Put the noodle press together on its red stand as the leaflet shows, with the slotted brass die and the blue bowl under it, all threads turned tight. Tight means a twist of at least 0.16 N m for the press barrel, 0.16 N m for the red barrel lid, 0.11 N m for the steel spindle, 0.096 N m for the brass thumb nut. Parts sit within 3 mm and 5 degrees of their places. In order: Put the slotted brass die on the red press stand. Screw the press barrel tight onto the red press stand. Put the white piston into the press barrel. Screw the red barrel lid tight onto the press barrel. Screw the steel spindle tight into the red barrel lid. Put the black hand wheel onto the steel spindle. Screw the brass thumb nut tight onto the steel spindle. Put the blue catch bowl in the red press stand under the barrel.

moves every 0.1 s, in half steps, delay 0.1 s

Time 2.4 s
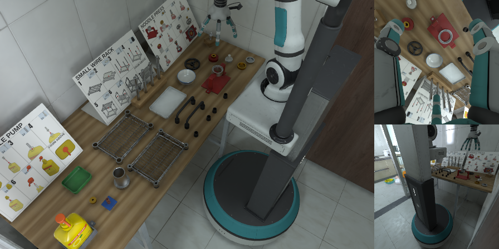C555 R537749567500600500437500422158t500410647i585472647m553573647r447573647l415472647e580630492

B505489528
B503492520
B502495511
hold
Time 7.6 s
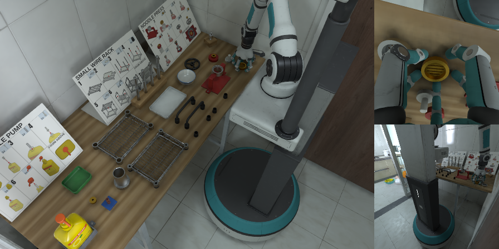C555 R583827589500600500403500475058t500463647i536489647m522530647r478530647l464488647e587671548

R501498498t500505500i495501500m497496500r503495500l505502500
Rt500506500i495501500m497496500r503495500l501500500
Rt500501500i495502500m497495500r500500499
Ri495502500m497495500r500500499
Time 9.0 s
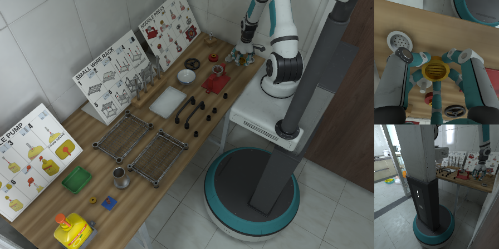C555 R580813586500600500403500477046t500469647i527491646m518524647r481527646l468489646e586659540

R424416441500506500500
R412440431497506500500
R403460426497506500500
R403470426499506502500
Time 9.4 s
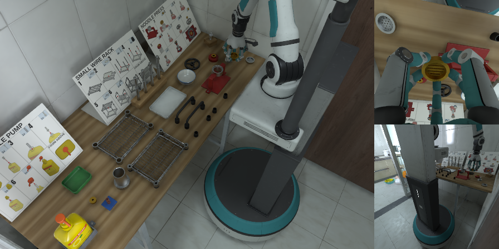C555 R564795574500600500402500481046t500469647i527491646m518524647r481527646l468489646e579645524

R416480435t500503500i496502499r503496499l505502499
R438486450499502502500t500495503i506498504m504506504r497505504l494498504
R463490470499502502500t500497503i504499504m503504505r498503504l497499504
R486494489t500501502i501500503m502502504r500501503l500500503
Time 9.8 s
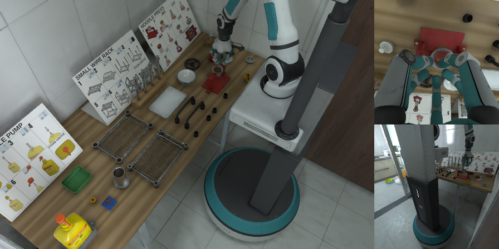C555 R546790560500600501401500484027t500477645i519494644m511516643r487518644l478493644e571640514

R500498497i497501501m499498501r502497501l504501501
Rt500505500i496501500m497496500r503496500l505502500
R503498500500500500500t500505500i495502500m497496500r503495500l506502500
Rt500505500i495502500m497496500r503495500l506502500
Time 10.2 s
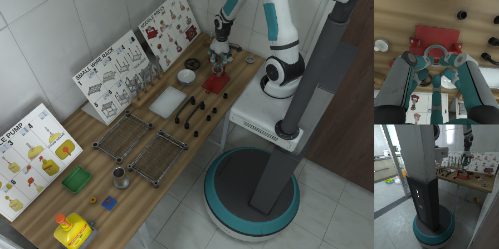C555 R544790558500600500401500485028t500478646i520494647m512517647r487518647l478493647e570640513

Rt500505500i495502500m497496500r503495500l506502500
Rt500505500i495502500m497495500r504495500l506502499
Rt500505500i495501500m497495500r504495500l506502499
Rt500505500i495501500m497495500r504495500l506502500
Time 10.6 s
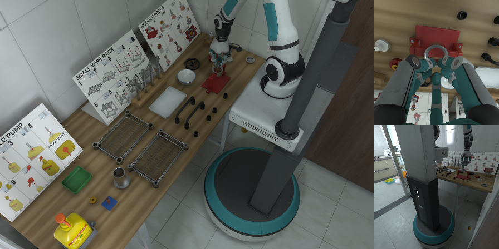C555 R544789558500600500401500485015t500485647i514496647m509512647r490513647l485495647e570640513

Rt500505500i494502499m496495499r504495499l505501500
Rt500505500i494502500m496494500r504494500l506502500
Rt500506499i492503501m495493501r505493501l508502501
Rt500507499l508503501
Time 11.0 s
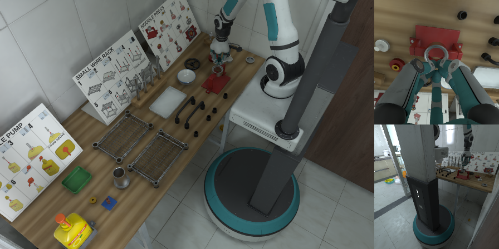C555 R544789558500600500401500485006t500489648i511496648m507509648r493509648l489496648e570640513

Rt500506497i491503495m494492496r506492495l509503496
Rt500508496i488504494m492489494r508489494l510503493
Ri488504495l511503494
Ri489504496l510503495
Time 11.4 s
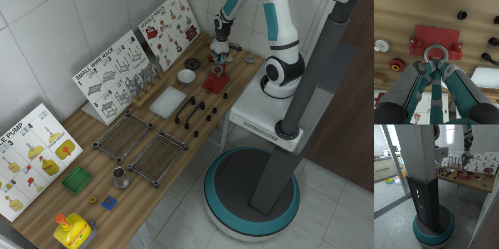C555 R544789558500600500401500485004t500490648i509497650m506508651r494508651l491497650e570640513

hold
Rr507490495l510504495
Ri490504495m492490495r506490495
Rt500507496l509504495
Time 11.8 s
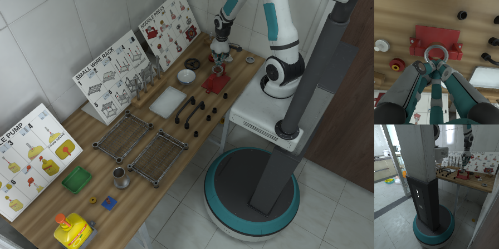C555 R544789558500600500401500485004t500490649i509497651m506508651r494508652l490497651e570640513

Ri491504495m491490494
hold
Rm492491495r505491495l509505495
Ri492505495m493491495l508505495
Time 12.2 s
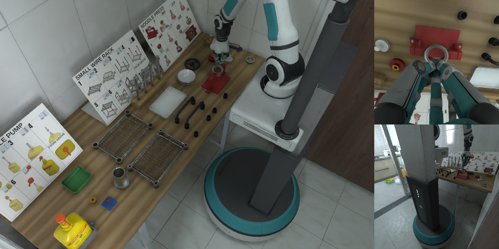C555 R544789558500600500401500485002t500489649i509496651m505506651r494506651l490496651e570640513

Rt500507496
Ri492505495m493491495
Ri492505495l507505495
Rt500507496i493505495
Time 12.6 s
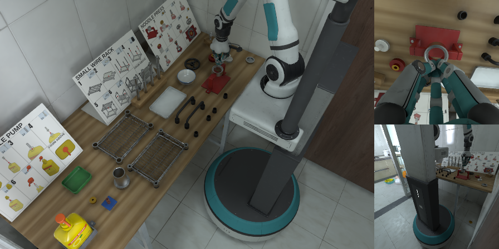C555 R544789558500600500401500485002t500489648i510496651m506506651r494505651l490495650e570640513

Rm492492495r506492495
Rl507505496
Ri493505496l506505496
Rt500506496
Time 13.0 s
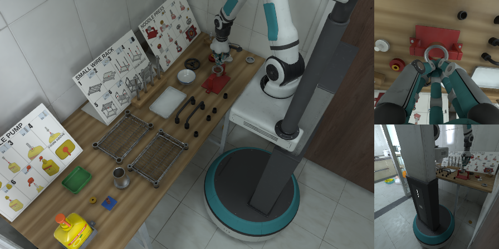C555 R544789558500600500401500485002t500489648i510495650m506506651r495505650l490495650e570640513

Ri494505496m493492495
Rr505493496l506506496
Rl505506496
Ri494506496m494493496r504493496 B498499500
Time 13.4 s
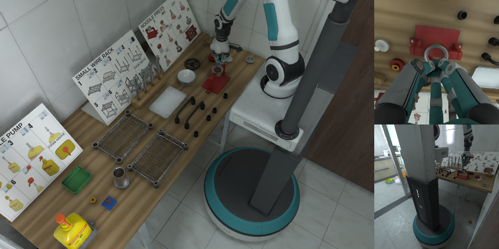C555 R544789558500600500401500485001t500489648i511495650m506505650r495505650l489495650e570640513

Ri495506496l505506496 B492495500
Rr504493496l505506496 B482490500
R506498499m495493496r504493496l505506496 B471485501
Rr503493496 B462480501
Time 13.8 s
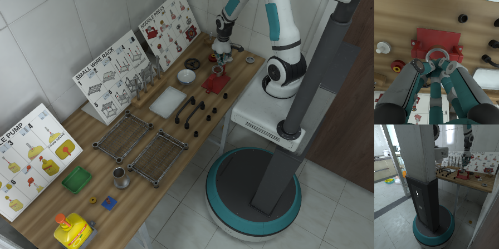C555 R547790558500600500401500485001t500489647i511495650m505504650r494504650l488495649e575639512

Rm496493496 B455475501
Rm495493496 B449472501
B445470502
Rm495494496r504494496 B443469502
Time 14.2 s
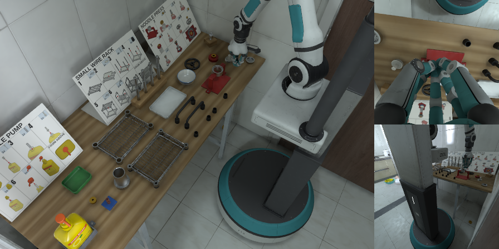C555 R569789556500600500401500484000t500489647i512495650m505504650r494503650l488494649e596639510

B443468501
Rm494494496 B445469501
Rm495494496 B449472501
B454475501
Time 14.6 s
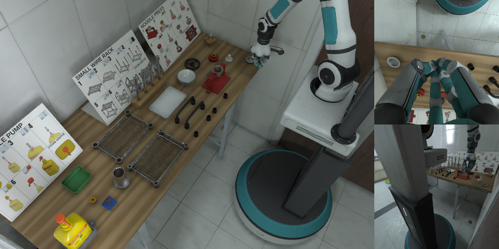C555 R597789553500600500401500484000t500489647i512495650m505504650r494503650l488494649e624640508

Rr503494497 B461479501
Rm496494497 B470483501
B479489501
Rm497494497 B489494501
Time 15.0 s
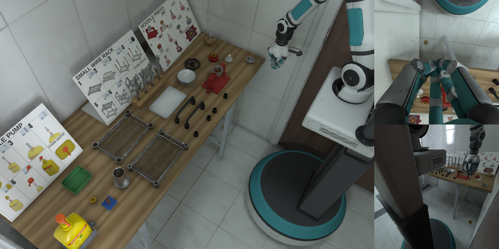C555 R617789551500600500401500484000t500489647i512495650m505504650r494503650l487494649e643640506

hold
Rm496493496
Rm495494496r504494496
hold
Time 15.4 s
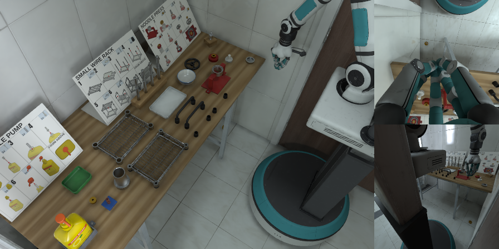C555 R619790551500600500401500483000t500490647i512495650m505504650r494503650l487494649e646640505

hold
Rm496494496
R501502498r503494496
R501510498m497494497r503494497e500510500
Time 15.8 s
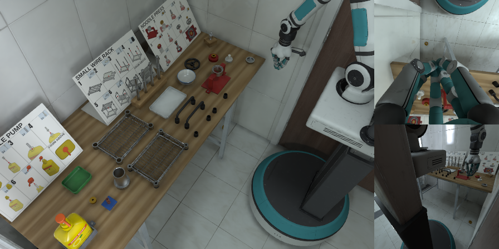C555 R619790551500600500401500483000t500490647i512495650m505504650r494503650l487494649e646640505

R503516500e501520498
R503522500e501526498
R501528498e501530498
R501536498m496494496e500538500
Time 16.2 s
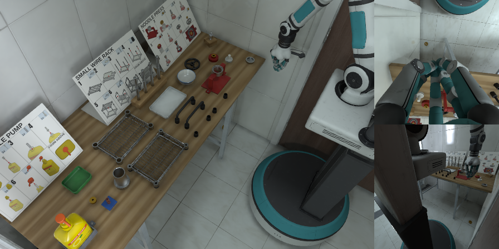C555 R619793551500600500401500483000t500490647i512495650m505504650r494503650l487494649e646643506

R501542498r504494496e499542502
R503548500m495494496e498546506
R503550500m496494496e497548507
R503544500e499544502
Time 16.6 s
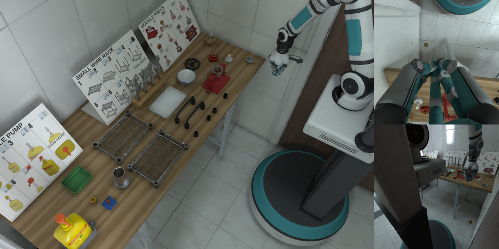C555 R619803551500600500401500483000t500490647i512495650m505503650r494503650l487494649e646652506

R501540498e500542500
R501538498m497494497r503494497e500540500
R501540498e499540502
R501538498e500540500
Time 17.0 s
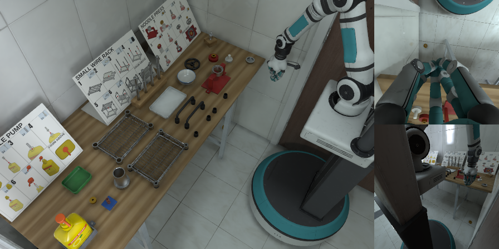C555 R619813551500600500401500483000t500490647i512495650m505503650r494503650l487494649e645662507

R501538498r504494496e500540500
R503536500t500506497e501540498
R502540501e500542500
R500540500m496494496r505494496e501542498
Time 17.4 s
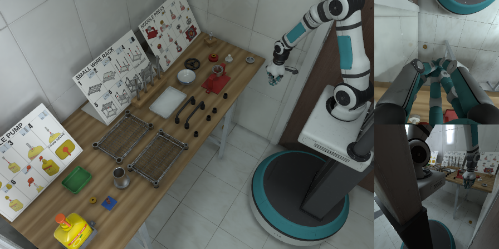C555 R619821551500600500401500483000t500490647i512495650m505503650r494503650l487494649e645671507

R501540498e500542500
R501538498e500540500
R503538500r504494496e500540500
R503538500m497494496e501540498
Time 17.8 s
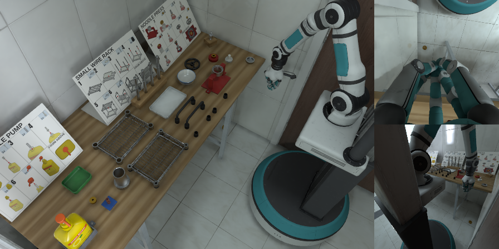C555 R619830551500600500401500483000t500490647i512495650m505503650r494503650l487494649e645680507

R501540498e500542500
R501540498m497494497r503494497e500542500
R501540498m498494497e500542500
R503540500m497494497e500542500
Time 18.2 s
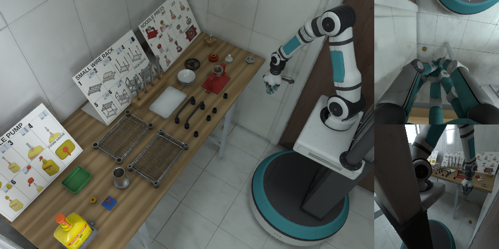C555 R619840551500600500401500483000t500490647i512495650m505503650r494503650l487494649e645689507

R503540500t500506498e500542500
R500540500r504494496e499542502
R500538500e500540500
R501536498m496494496e501540498
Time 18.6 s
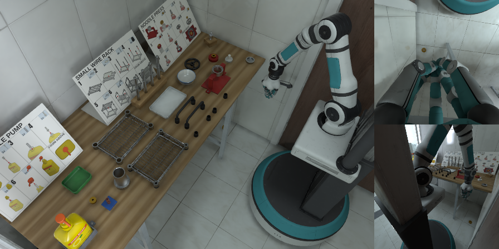C555 R619849551500600500401500483000t500491647i512495650m505504650r494503650l487494649e645698507

R503538500r505494496e501540498
R501540498r504494496e500542500
R501540498e500542500
R501542498m497494497e499542502
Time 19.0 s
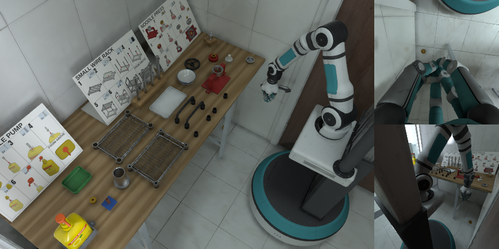C555 R619857551500600500401500483000t500491648i512495650m505504650r494503650l487494649e646707507

R502540501r503494497e499542502
R502538501e500540500
R501538498e501540498
R501540498t500505497r504494496e501540498
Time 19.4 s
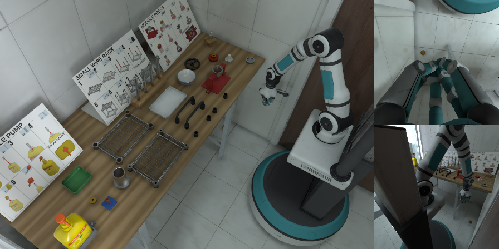C555 R619866551500600500401500483000t500491647i512495650m505504650r494503650l487494649e645716507

R501540498e500542500
R500538500m496494496e500540500
R500536500e501538498
R503532500m497494496e504536495
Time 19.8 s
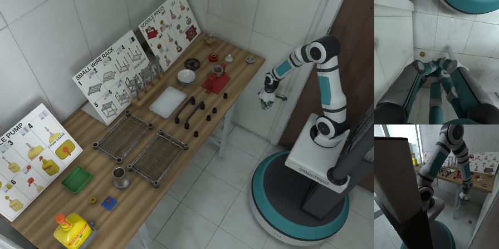C555 R619875551500600500401500483000t500491647i512495650m505504650r494503650l487494649e645725507

R503524500r503494497e505532491
R501518498e502524494
R500512500m498494497e501514498
Rm497494497
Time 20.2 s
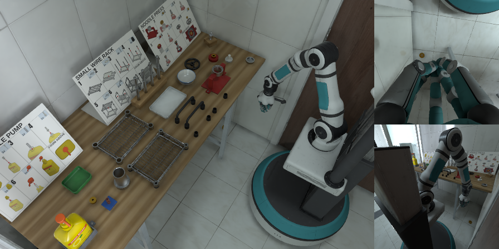C555 R619881551500600500401500483000t500491647i512495650m505504650r494503650l487494649e646732505

hold
Rr504494496
R501500498
Rm496494496
hold
R500502500m497494496
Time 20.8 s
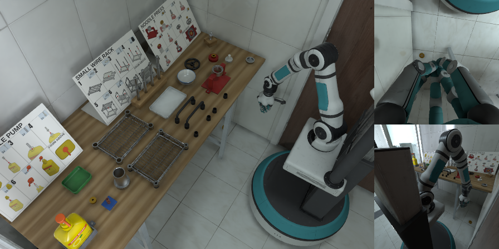C555 R619882551500600500401500483000t500491647i512495650m505504650r494503650l487494649e646732505

R500508500r503494497e499508502
R501516498e500518500
R503522500m498494497e501524498
R503528500r504494497e501530498
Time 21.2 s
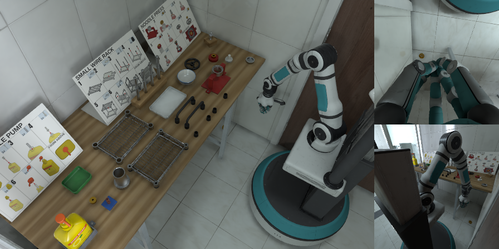C555 R619885550500600500401500483000t500491647i512495650m505503650r494503650l487494649e646734506

R500534500m497494496e500536500
R500542500e499542502
R500548500r505494496e497546503
R501552498e497548507
